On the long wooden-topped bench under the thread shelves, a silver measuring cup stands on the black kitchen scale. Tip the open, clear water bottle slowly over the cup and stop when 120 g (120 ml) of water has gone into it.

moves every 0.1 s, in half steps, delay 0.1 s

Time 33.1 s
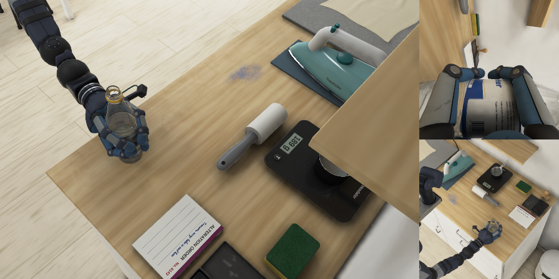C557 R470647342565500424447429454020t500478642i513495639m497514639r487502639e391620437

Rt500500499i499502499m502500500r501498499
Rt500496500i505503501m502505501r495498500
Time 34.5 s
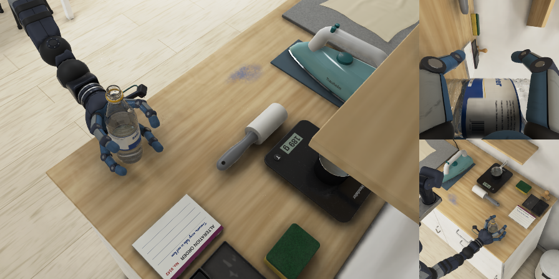C557 R470647342565500424447429454112t500435647i562500647m500562647r438500646e391620437

Rt500490500i510500500m500510500r490500500
Rt500495500
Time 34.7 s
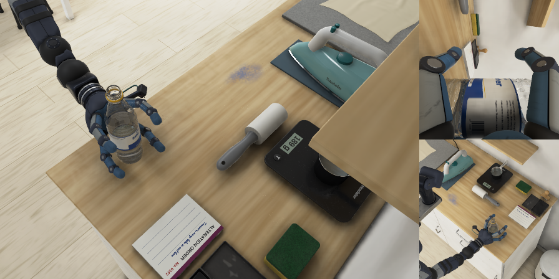C557 R470647342565500424447429454126t500427647i570500647m500570647r430500646e391620437

Rt500501500
Rt500502500
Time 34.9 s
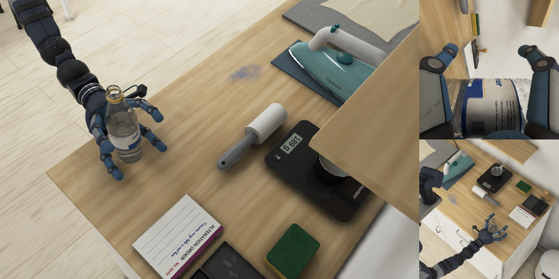C557 R470647342565500424447429454141t500420647i577500647m500577647r423500647e391620437

hold
hold
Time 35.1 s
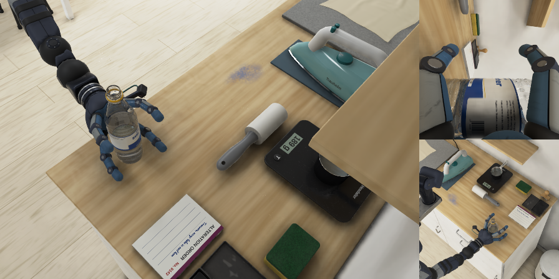C557 R470647342565500424447429454139t500422647i577500647m500578647r422500646e391620437

hold
R492500511
